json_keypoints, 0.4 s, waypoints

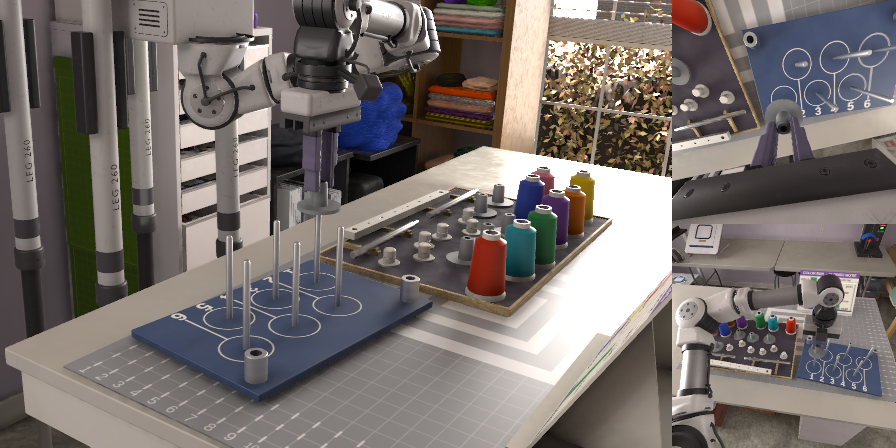R 646 -227 158, 0 0 -100, 1 -100 0, 18. Base. Camera 1244 -1022 436, -55 77 -32, 81 59 4
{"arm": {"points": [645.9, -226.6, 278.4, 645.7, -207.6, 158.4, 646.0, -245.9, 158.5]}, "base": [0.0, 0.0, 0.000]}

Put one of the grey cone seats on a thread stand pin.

{"arm": {"points": [646.5, -227.1, 224.8, 646.5, -217.1, 104.8, 646.7, -237.6, 104.8]}, "base": [-0.3, 0.0, 0.000]}
